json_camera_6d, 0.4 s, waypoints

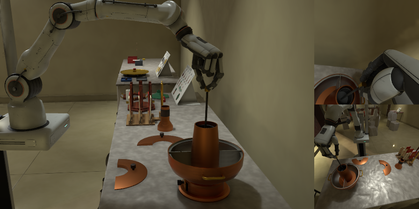R 189 -75 1179, 4 97 25, 88 8 -46, 9, tips 23 48 176, 34 80 178, 9 77 178, -14 61 79, -31 59 72. Base. Camera 688, -1 -96 -27
{"arm": {"position": [0.189, -0.075, 1.179], "rotation": [0.468, -0.242, 0.850, 0.883, 0.081, -0.463], "gripper": 0.009, "thumb": [0.023, 0.048, 0.176], "index": [0.034, 0.080, 0.178], "middle": [0.009, 0.077, 0.178], "ring": [-0.014, 0.061, 0.079], "little": [-0.031, 0.059, 0.072]}, "base": [0.000, 0.000, 0.000]}

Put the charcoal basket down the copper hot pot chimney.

{"arm": {"position": [0.190, 0.007, 1.201], "rotation": [0.469, -0.243, 0.849, 0.882, 0.078, -0.465], "gripper": 0.000, "thumb": [0.024, 0.060, 0.173], "index": [0.033, 0.073, 0.176], "middle": [0.009, 0.072, 0.175], "ring": [-0.015, 0.061, 0.079], "little": [-0.031, 0.059, 0.072]}, "base": [0.000, 0.000, 0.000]}
